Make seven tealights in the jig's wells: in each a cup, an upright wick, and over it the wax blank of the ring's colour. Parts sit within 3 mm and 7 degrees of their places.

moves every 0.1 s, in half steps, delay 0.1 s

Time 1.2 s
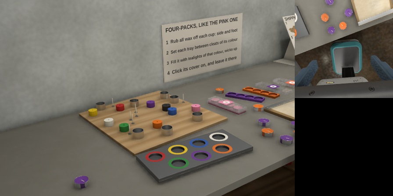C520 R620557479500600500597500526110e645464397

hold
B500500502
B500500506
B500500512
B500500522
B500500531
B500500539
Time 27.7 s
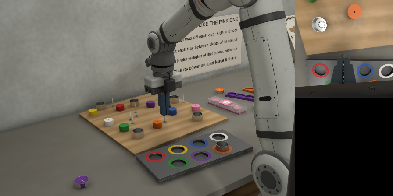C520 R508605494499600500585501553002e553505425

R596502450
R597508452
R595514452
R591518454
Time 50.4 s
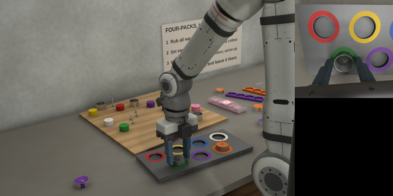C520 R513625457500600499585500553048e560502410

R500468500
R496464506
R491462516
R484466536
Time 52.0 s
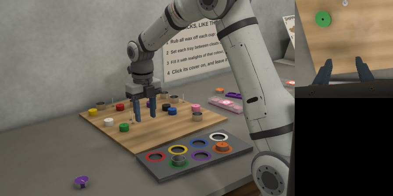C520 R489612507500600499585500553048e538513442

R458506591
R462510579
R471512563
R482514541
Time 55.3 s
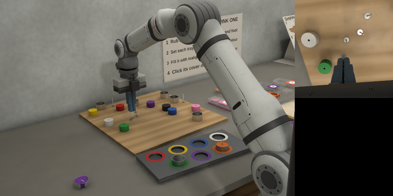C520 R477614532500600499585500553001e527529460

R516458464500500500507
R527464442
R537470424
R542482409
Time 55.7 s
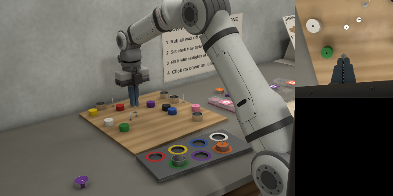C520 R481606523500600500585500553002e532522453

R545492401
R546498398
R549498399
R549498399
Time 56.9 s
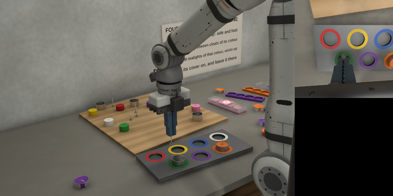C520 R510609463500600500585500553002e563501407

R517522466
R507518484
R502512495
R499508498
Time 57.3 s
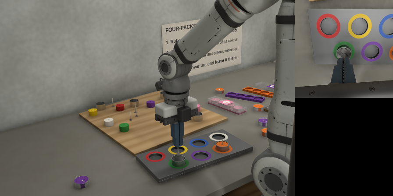C520 R513613457500600499585500553002e566501403

hold
hold
hold
R500504500
R500512500
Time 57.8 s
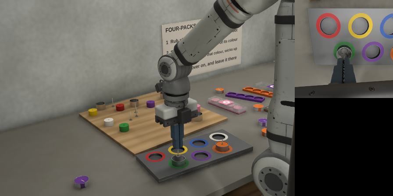C520 R513614457500600499585500553002e566501404

R500516500
R500518500
R500518500
R500518500
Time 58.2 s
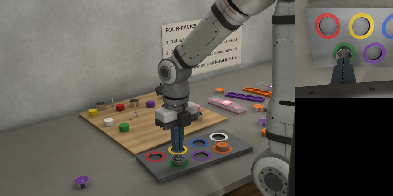C520 R513618457500600499585500553002e564501406

R500516500
R500514500
R500510500
R501508502
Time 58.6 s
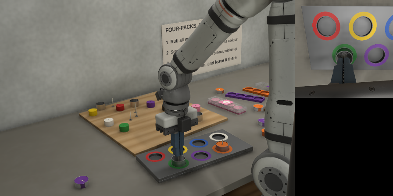C520 R513621457500600499585500553002e562501407

hold
hold
hold
R499498498500500500514
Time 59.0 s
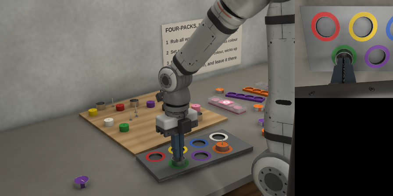C520 R513622457500600499585500553002e562502408

hold
R500500500
hold
hold
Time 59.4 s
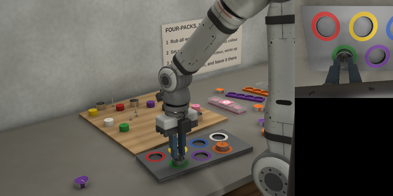C520 R513622457500600499585500553016e562502408

hold
R500494500500500500531
R500486500
R500478500
R500472500
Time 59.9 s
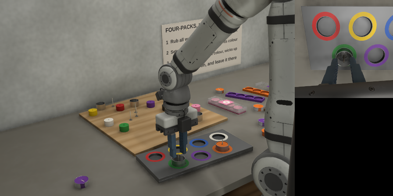C520 R513620457500600499585500553029e562501407

R496470506
R489472515
R477478535
R466486552
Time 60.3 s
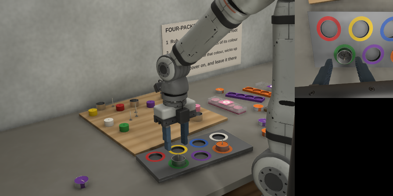C520 R512614459500600499585500553047e564501405

R452494570
R444498582
R439500590
R437500591501500502500
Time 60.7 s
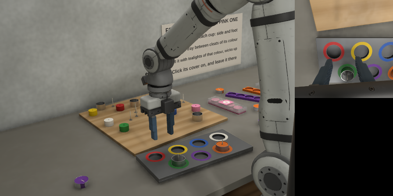C520 R501612474500600499585500553047e555503415

R437500591
R437500593
R437500593
R437500591
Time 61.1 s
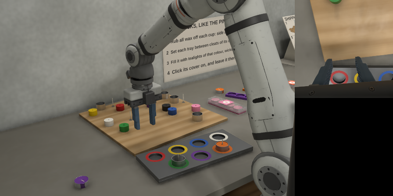C520 R488612493500600499585501553047e543508430

R438502588
R441506585
R450510575
R459512561
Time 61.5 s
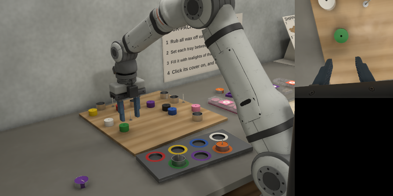C520 R475613510500600499585501553047e532517445

R473512541
R483512522
R493510509
R497506503
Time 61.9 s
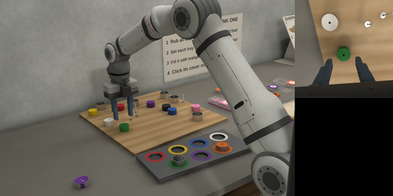C520 R470616518500600499585501553047e526524452

R500502500
hold
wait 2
R500508500500500500495
R500516500
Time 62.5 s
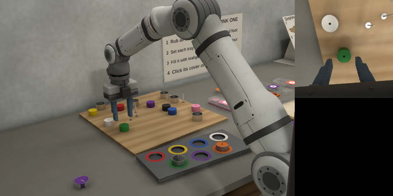C520 R470616518499600499585501553047e526525453

R502522499
R502522499
R500522500
R500520500
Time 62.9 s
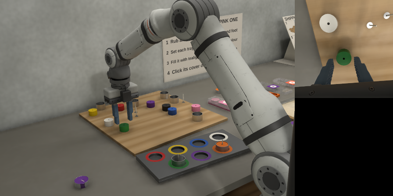C520 R470620518499600499585501553042e525526453

R500514500
R500508500
R500504500
hold
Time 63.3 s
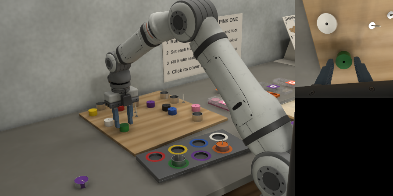C520 R470623518500600499585501553042e524527454

hold
R500500500500498500497
hold
hold
R500498500500500500497
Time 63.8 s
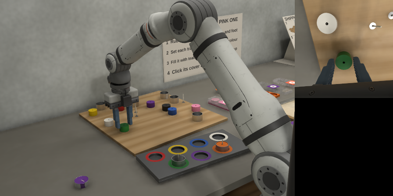C520 R470624518500600499585501553039e524527454

hold
R500500500500500500497
hold
R500500500500500500497
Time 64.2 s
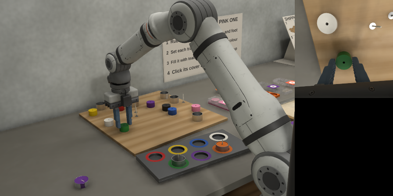C520 R470624518500600499585501553034e524527454

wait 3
R500494500
R500486500
R500474500
R501466497
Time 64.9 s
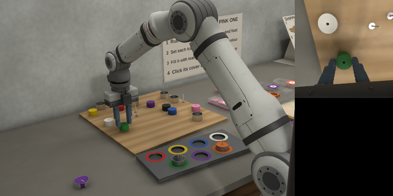C520 R470622518500600499585501553034e524526454

R504460494
R506458489
R518458476
R531460458
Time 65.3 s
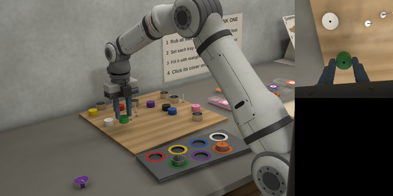C520 R471614517499600499584501553034e526524452

R546468435
R554476419
R561488410
R564494406
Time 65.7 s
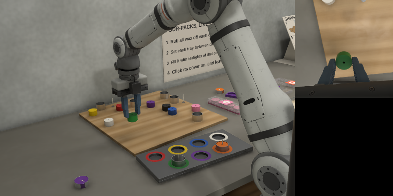C520 R480608503499600500584501553034e535514441

R566500406
R568500405
R567500403
R566500404
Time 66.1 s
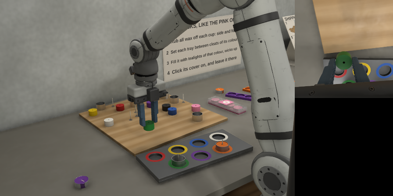C520 R495608484499600500585501553034e547506425

R564504406
R562508412
R554512423
R543514438
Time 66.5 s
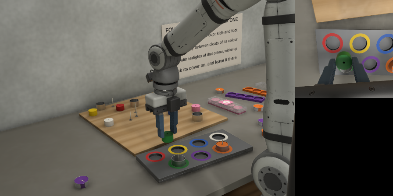C520 R508610465499600500585501553034e560502410

R529514459
R517512476
R506510489
R501508497
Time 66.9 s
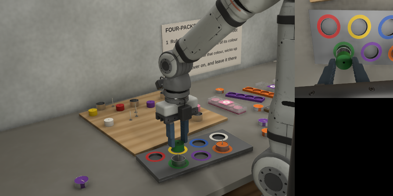C520 R513612457500600499585501553034e567501403

hold
hold
hold
R500506500
R500514500
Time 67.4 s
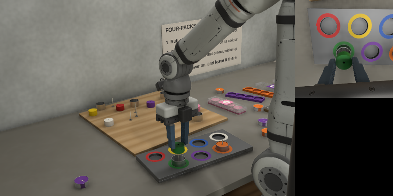C520 R513613457500600499585501553034e566501403

R500518500
R500518500
R500520500
R500522500
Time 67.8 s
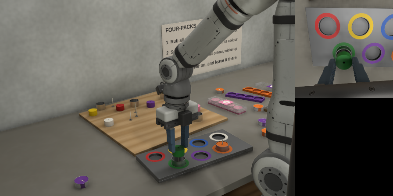C520 R513616457500600499585501553034e565501405

R500520500
R500518500
R500516500
R500514500
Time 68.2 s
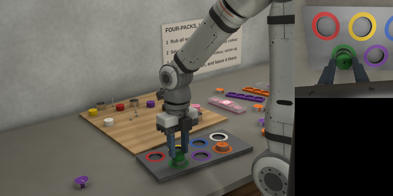C520 R513621457500600499585501553034e562501407

R500510500
R500508500
hold
hold
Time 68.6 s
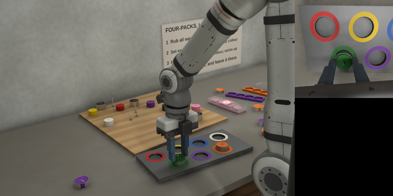C520 R513623457500600499585501553034e561502409

hold
R500500500500500500510
hold
hold
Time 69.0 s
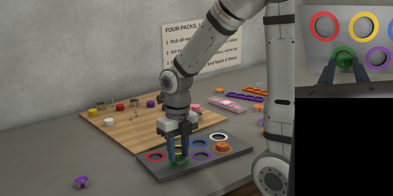C520 R513623457500600499585501553040e561502409

hold
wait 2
R500492500500500500507
R500486500
R500476500
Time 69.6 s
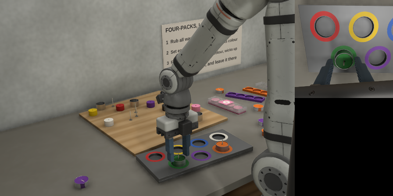C520 R513622457500600499585501553044e561502409

R500470500
R503466507
R507466519
R513472540
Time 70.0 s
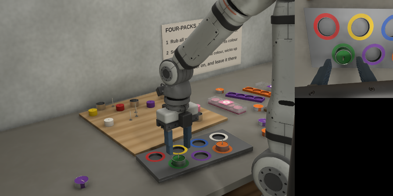C520 R514616458500600499585501553051e564501405

R519478561
R527490586
R533496601
R536500610
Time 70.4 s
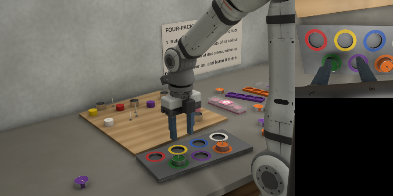C520 R518613472499600499585501553051e563502408

R537500612
R537500612
R535500613
R537500612
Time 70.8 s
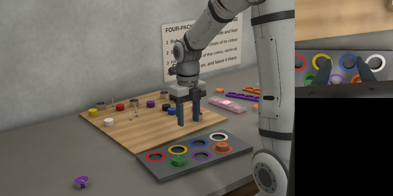C520 R525612495499600499585501553051e558504422

R538502614
R537504612
R533506607
R529510592502502499500
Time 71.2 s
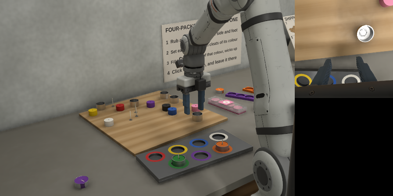C520 R532613518499600499585501553051e556509439

R524512574
R516512547502500499500
R508512527
R502510512
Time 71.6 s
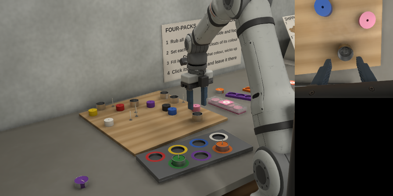C520 R537615532499600499585501553051e556514451

R500506504
R500502500
hold
R500500500
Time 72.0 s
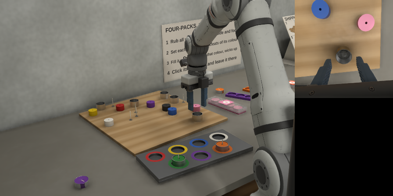C520 R537616533500600500585501553051e556515453

hold
R500502500500500500497
R500508500
R500516500
R500522500
R500524500
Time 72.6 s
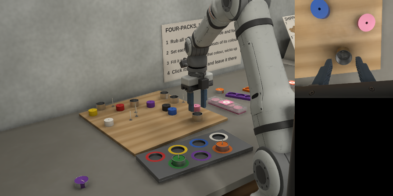C520 R537618533500600500585501553048e555516454

R500522500
R500520500
R499516498
R499512498
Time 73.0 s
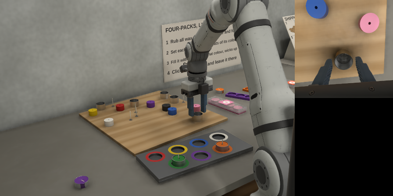C520 R537623533500600500585501553048e555517456

hold
hold
hold
R500500500500500500497
hold
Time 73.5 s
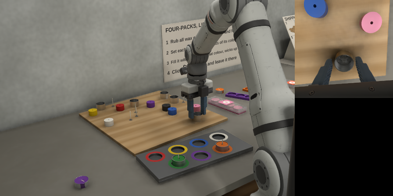C520 R537624533500600500585501553048e555517456

hold
R500498500500500500497
hold
R500500500500500500497
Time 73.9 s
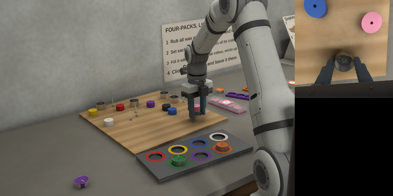C520 R537624533500600500585501553042e555517456

hold
hold
R500494500
R500488500
R500476500
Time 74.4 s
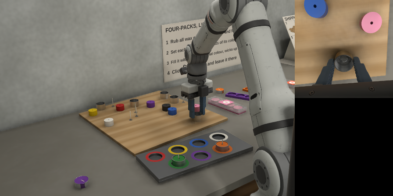C520 R536623533500600499585501553039e555517456

R502466499
R500458496
R499456487
R497458469
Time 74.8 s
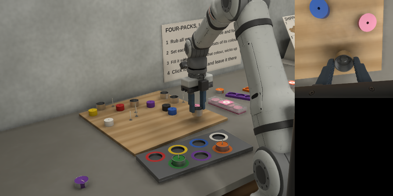C520 R537618532500600500585501553039e555516453

R494462446
R491470422
R490478403
R489488388
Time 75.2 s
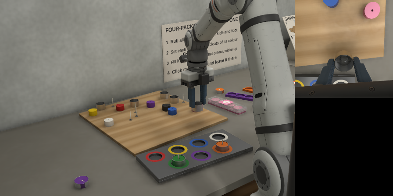C520 R536610522500600500585500553039e557510442

R487494383
R487500383
R487504383
R489510382
